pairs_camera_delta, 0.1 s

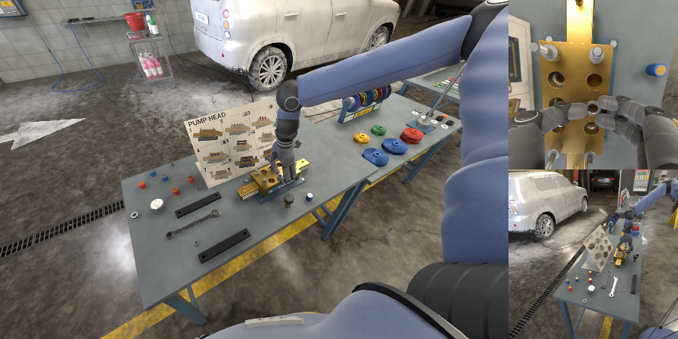R 109 29 839, 0 69 73, 52 62 -59, 13, tips 0 -20 159, 15 15 161, -15 16 161. Base. Head -15 46. Camera 696, 0 -69 -72

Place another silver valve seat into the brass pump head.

position x=+0 y=+1 z=+0 grip=-13 thumb thumb_x=+0 thumb_y=+6 thumb_z=-3 index index_x=+0 index_y=-4 index_z=-2 middle middle_x=+0 middle_y=-4 middle_z=-2 | base forward=+0 left=+0 turn_left=+0.0
